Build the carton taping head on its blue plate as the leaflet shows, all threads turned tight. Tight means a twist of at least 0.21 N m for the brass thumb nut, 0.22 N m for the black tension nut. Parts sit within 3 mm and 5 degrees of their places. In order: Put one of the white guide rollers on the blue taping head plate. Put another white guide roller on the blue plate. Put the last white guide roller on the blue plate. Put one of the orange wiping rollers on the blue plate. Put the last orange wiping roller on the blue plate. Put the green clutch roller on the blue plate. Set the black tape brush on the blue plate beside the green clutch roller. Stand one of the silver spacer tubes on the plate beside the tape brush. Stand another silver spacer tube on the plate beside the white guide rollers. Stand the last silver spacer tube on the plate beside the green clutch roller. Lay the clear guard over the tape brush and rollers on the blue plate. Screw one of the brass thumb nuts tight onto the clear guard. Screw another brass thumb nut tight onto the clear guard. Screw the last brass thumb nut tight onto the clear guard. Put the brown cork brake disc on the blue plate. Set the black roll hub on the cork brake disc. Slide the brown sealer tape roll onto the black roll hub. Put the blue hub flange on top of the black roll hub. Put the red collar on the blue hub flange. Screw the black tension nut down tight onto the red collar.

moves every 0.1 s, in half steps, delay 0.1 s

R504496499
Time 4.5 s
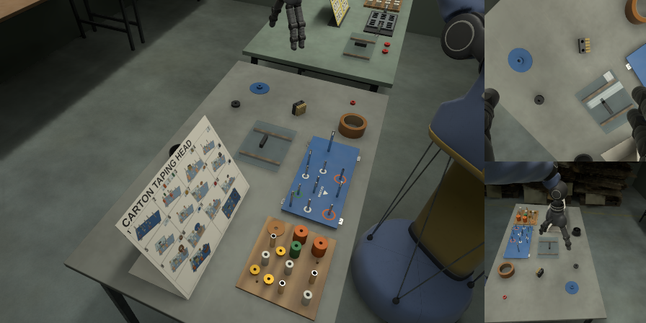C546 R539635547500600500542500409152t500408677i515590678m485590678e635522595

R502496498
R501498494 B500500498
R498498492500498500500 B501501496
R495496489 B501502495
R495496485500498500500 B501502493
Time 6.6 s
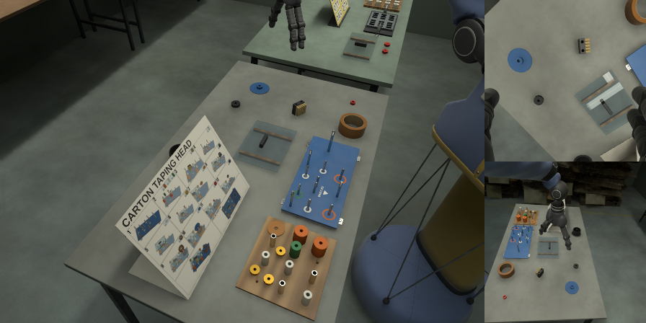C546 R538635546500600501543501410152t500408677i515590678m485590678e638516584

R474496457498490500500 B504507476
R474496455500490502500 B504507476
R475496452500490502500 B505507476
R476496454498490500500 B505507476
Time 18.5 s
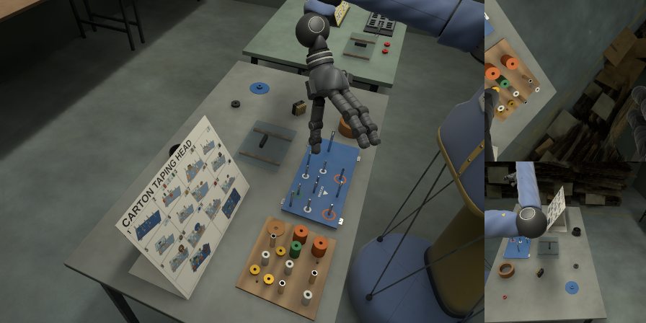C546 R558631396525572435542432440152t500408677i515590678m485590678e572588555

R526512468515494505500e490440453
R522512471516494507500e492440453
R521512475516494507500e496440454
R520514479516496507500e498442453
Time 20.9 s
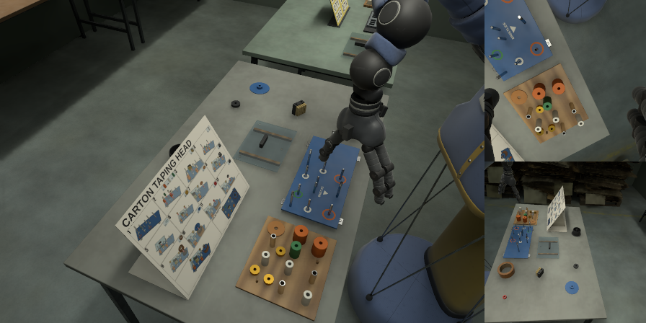C546 R567648391507599489558487420152t500408677i515590678m485590678e581530505

R497502505507500505500e512480479
R499500504507500505500
R499500504507500505500
R499502504507502505500e508488482
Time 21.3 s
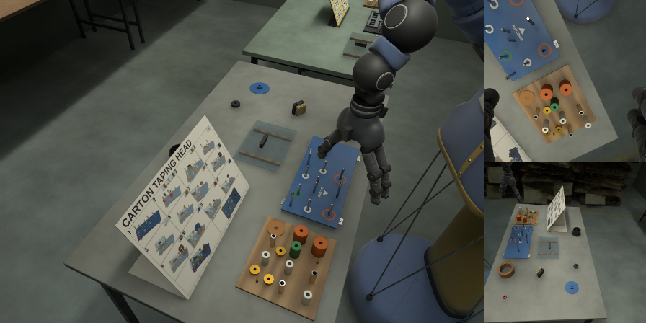C546 R565649392503600495558494419152t500408677i515590678m485590678e584525499

R498500502505502503500
R498500502505500503500e510488488
R498500502e508488488
R500500502502500502500
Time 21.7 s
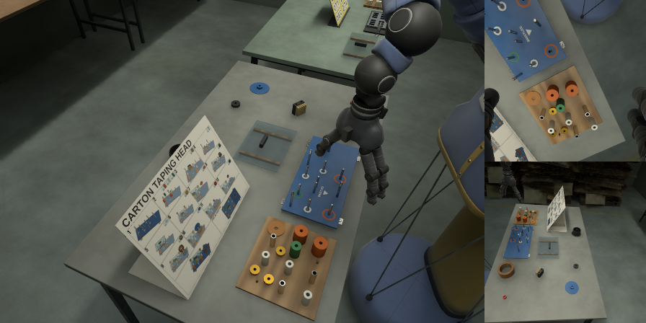C546 R565649394501600498558498418152t500408677i515590678m485590678e586521496

R500500502502500502500
R500500500502500502500
R502498498502502502500
hold
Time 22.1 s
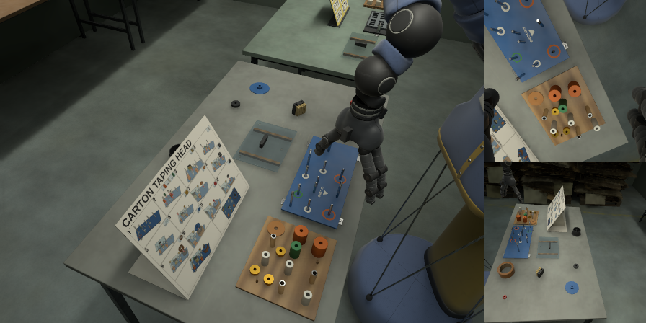C546 R564649394500600500557500418152t500408677i515590678m485590678e587521495

hold
hold
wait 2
R503496497
hold
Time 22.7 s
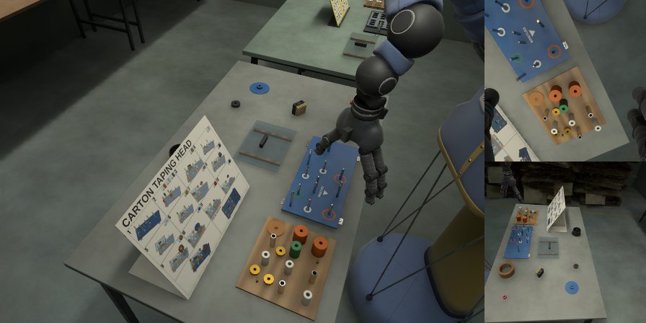C546 R564649394500600500557500418152t500408677i515590678m485590678e587521495

hold
R501496496t500501500i500499500m500499500
R496488493t500509500i500491500m500491500
R488480484t500512500i500488500m500488500
R470476464t500511500i500489500m500489500
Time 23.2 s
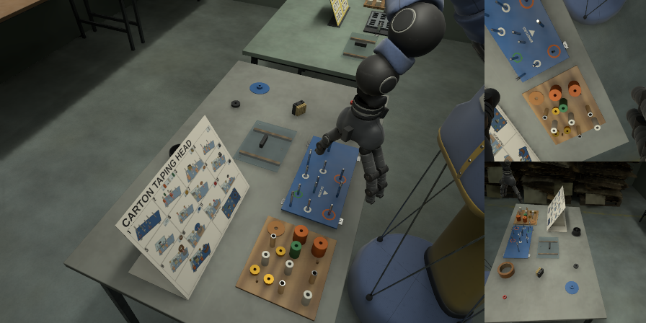C546 R564647393500600500557500418148t500414677i515584679m485584679e587520494

R448480442t500509499i500490499m500490499e499502439
R428488424t500507500i500489500m500489500e494510415
R418498414t500506500i500489500m500489500e485522405
R420526417t500506500i500488500m500488500e475538405
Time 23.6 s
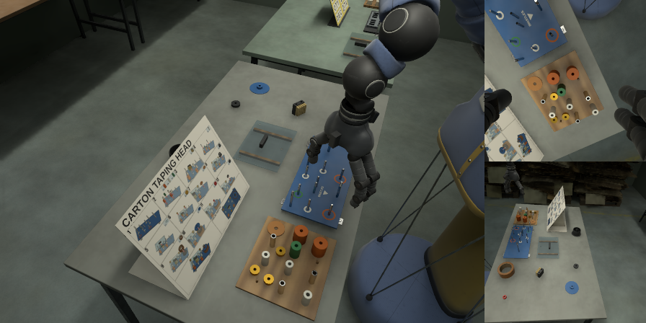C546 R551644380501600500557500418122t500426677i515570678m485570678e586522477

R431554427t500507500i500489500m500489500
R447584444t500507500i500489500m500489500
R463606461t500508500i500488500m500488500
R478618476t500509500i500488500m500488500e457576464
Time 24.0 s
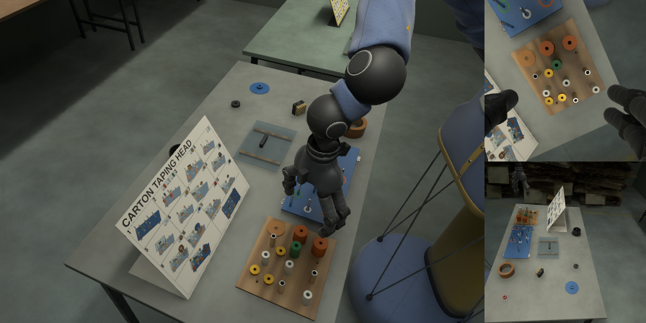C546 R536658366502600501557500418101t500433677i515557678m485557678e578535460

R488620484499502504500t500509500i500488500m500488500e461574472
R496614491t500509500i500488500m500488500e463574479
R499604496t500509500i500488500m500488500e466570485
R502580498t500509500i500488500m500488500e474554491
